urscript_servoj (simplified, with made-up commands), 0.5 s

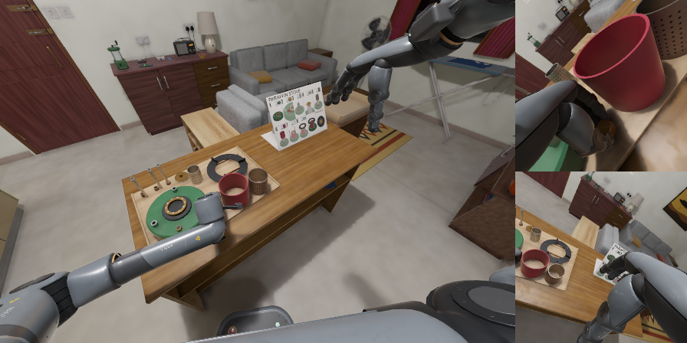R joints 37 91 6 114 -83 91 -157, 439 -244 486, 0 0 -100, 97 25 0, 96, tips 17 -13 122, 29 106 123, 6 107 125, -18 107 121. L joints 27 43 -65 112 5 -79 86, 512 104 34, 0 0 -100, -98 -21 0, 23, tips 17 -25 124, 25 -64 125, 6 -64 125, -13 -40 66. Torso joints 704. Camera 129 -10 659, 68 -8 -73, -12 -99 0
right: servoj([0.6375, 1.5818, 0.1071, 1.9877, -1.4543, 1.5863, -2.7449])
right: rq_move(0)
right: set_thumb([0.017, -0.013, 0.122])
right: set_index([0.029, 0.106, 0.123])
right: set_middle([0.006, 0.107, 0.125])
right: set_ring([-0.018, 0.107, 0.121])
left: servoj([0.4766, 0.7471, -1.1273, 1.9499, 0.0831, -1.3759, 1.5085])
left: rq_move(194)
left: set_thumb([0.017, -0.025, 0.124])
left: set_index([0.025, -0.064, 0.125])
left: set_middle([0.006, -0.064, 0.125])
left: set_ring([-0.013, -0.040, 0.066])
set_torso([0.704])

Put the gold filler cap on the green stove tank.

right: servoj([0.6363, 1.5819, 0.1089, 1.9883, -1.4541, 1.5866, -2.7446])
left: servoj([0.4802, 0.7697, -1.0920, 2.0157, 0.1131, -1.4309, 1.4912])
left: rq_move(236)
left: set_thumb([0.018, -0.037, 0.121])
left: set_index([0.025, -0.057, 0.123])
left: set_middle([0.006, -0.060, 0.123])
left: set_ring([-0.013, -0.040, 0.060])
